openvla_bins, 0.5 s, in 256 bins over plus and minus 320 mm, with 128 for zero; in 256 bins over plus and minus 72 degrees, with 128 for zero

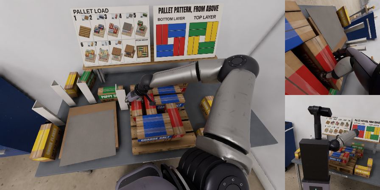R -38 43 656, 16 38 91, -97 22 8, 56, tips 13 3 105, 18 72 105, 3 72 105, -11 72 102. Base. Head -23 53. Camera 729, 0 -60 -80

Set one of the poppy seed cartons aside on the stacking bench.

134 103 105 128 133 139 238 128 125 128 128 132 128 128 132 128 128 132 128 128 128 128 128 128
